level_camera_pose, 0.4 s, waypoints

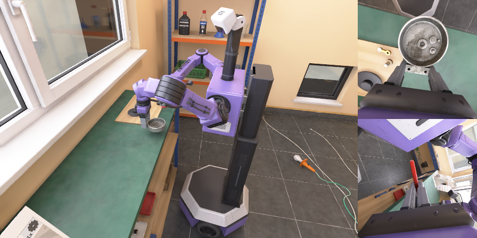R 19 589 1015, 13 30 -94, -19 -93 -32, 8. L -166 650 907, 1 100 3, -13 3 -99, 57. Base. Camera 1528, 1 57 82, 100 -2 0
R505647504513530406481407468008 L458662477501600503487503401057 B500500500

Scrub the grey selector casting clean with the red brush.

R494655488507516402463409483000 L458671476500600500483500402047
